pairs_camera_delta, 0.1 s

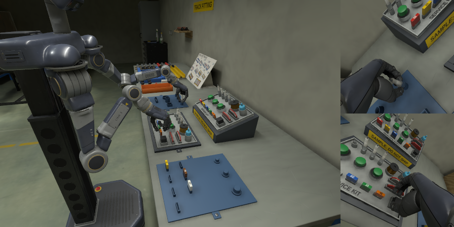R -47 74 864, 3 87 49, 98 -12 16, 21, tips 15 29 124, 24 65 126, 6 65 125, -10 41 65, -21 39 59. L 85 -99 1258, 1 88 47, -100 1 1, 10, tips 15 -32 124, 24 -59 125, 6 -55 125, -10 -40 61, -21 -40 55. Base. Camera 544, -1 -88 -47

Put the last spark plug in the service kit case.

R: position x=+6 y=+15 z=-31 rotation rx=-0.2 ry=+0.1 rz=-0.1 grip=+1 thumb thumb_x=+0 thumb_y=+0 thumb_z=+0 index index_x=+0 index_y=+1 index_z=+0 middle middle_x=+0 middle_y=+0 middle_z=+0 ring ring_x=+0 ring_y=-1 ring_z=+1 little little_x=+0 little_y=+0 little_z=+0 | L: position x=+0 y=-10 z=-5 grip=-10 thumb thumb_x=+1 thumb_y=-10 thumb_z=-3 index index_x=-1 index_y=+6 index_z=-2 middle middle_x=+0 middle_y=+3 middle_z=-2 ring ring_x=+0 ring_y=+0 ring_z=-3 little little_x=+0 little_y=+0 little_z=-2 | base forward=+0 left=+0 turn_left=+0.0
